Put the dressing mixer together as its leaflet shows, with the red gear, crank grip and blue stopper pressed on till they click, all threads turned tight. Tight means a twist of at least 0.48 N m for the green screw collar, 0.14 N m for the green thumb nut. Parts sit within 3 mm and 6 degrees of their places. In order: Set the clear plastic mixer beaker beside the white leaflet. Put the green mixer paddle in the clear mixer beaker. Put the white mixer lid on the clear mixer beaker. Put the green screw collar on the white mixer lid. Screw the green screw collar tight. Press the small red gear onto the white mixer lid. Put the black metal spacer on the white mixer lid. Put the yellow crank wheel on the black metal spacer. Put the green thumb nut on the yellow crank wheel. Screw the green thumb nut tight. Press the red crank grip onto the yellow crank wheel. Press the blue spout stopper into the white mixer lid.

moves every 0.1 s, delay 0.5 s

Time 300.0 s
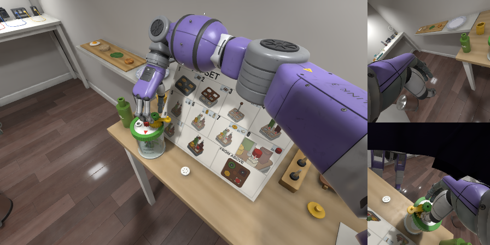C546 R476586342502600493448495415036t515521625i524572625m506572625r490540566e535537316 L398566302500600500530500404028t515475624i524432625m506432625r490459566e374529210 E488546

Rt500505500i500494500m500494500
Rt499500500i500495500m500495500
Rt500503499i500498499m500498499
Rt501511496i499495498m500495497r500500498
Rt502520493i499492497m500492496r500500497
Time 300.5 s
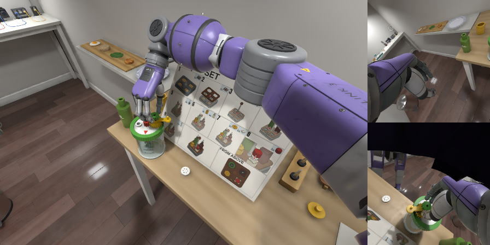C546 R476586342502600494447496415027t515527625i524569626m506568626r490540566e534537316 L398566302500600500530500404028t515475624i524432625m506432625r490459566e374529210 E488546

R500500500t502522493i498490497m500490496
R500500500500501500500r500500497
R500501500500516500500m499490496r500500497
R501502500500537500500
R502503499500550500500r500500497
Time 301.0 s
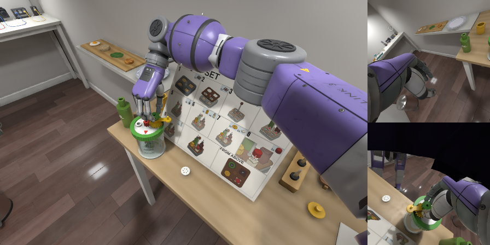C546 R476586343502600494447496415020t515529624i524565625m506564625r490540565e534537316 L398566302500600500530500404028t515475624i524432625m506432625r490459566e374529210 E488546

R501503499500554501500
R500503499500553501500r500501497
R500503499500554501500
R501503499500554501500
R501503499502550500500i499490497m500492497r500501498
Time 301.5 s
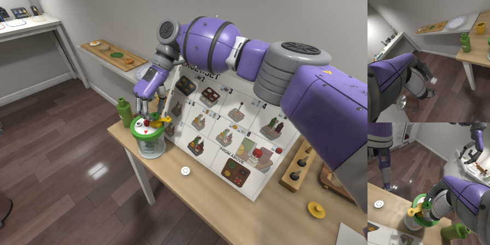C546 R476587343501600494421497438019t516531624i523565625m506564625r490540561e544538317 L398566302500600500530500404028t515475624i524432625m506432625r490459566e374529210 E488546

R500503499502552499500
R499502499499556501500
R498502499499558502500r500501499
R498503500500556501500
R498503500501555500500
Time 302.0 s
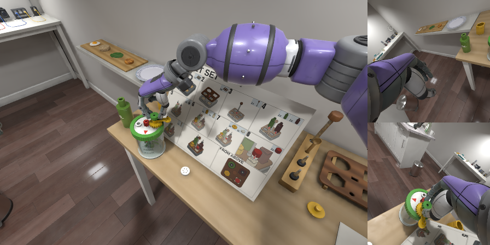C546 R476587342496600497405497530019t516530624i523565625m506564625r490541557e571535314 L398566302500600500530500404028t515475624i524432625m506432625r490459566e374529210 E488546

R498503500501555500500
R498503501501554499500
R498503501500555499500
R498503501500554498500
R499503500499553498500
